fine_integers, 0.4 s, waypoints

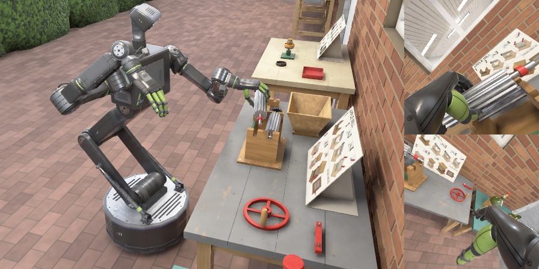R 404 -403 366, -1 0 -100, 100 0 -1, 96, tips 15 -12 123, 21 106 124, 4 106 125, -13 107 122, -28 104 102. L 618 119 247, 54 22 -81, -79 -20 -58, 50, tips 16 -9 125, 21 -75 125, 4 -75 126, -12 -75 122, -28 -73 109. Base. Camera 1155 -1330 925, -44 75 -49, 86 51 2
40428,-40257,36592,-22200,-22188,77,9600,1497,-1203,12307,2111,10564,12424,396,10632,12533,-1253,10667,12163,-2814,10436,10223,61819,11862,24653,-20518,15500,-4289,5042,1580,-945,12457,2094,-7482,12535,395,-7491,12558,-1231,-7504,12171,-2761,-7316,10948,0,0,0

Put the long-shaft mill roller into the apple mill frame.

40351,-40171,36649,-22198,-22193,69,9600,1492,-1200,12307,2112,10562,12425,393,10631,12533,-1256,10666,12164,-2816,10434,10224,62265,10812,22384,-20508,15506,-4377,3551,1680,-6245,10658,2081,-5120,11836,417,-6321,12219,-1231,-7004,12071,-2751,-7088,10943,-5,13,-2
